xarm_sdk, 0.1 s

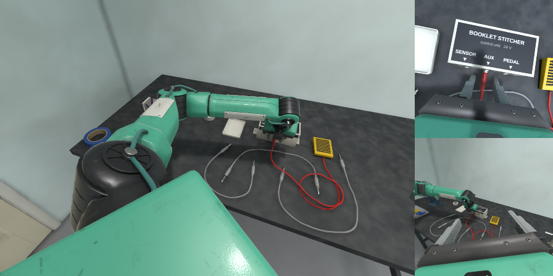R 515 -31 332, 48 86 -18, 87 -43 26, 110. L 645 369 52, 31 22 -92, 58 -82 0, 40. Camera 101 69 594, 40 59 -70, 83 -56 0
right.set_servo_cartesian([515.5, -30.9, 332.4, 125.0, -71.8, 117.1])
right.set_gripper_position(850)
left.set_servo_cartesian([644.9, 369.5, 52.0, -179.8, -22.4, 35.3])
left.set_gripper_position(309)

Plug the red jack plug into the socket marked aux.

right.set_servo_cartesian([516.0, -30.7, 332.3, 124.9, -71.8, 117.3])
left.set_servo_cartesian([644.4, 369.3, 52.6, -179.8, -22.5, 35.3])
